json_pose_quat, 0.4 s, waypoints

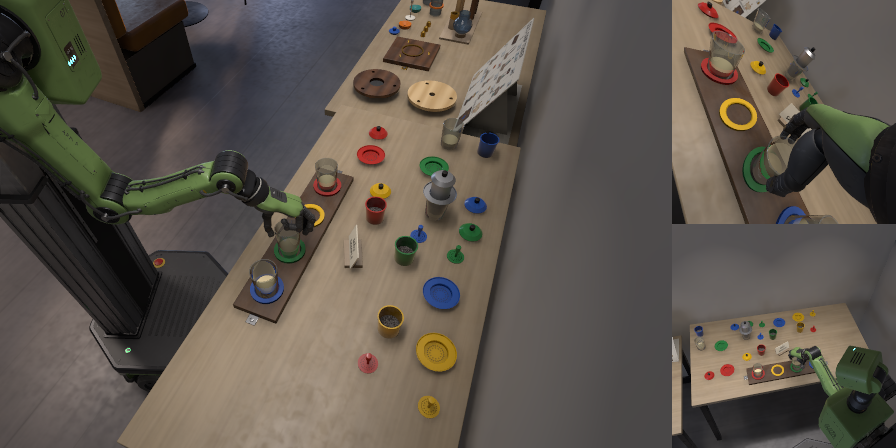R 530 -143 90, 0 -12 -99, 97 22 -3, 64, tips 15 8 124, 23 85 125, 6 87 125, -10 40 66. Base. Camera 669 -789 900, -2 64 -77, 100 4 0
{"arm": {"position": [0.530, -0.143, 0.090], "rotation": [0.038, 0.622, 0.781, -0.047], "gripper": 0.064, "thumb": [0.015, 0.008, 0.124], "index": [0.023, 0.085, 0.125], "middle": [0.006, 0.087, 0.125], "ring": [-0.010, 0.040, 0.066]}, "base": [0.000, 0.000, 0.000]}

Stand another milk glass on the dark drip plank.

{"arm": {"position": [0.530, -0.144, 0.085], "gripper": 0.040, "thumb": [0.015, 0.021, 0.123], "index": [0.024, 0.077, 0.125], "middle": [0.006, 0.080, 0.124], "ring": [-0.010, 0.040, 0.063]}}
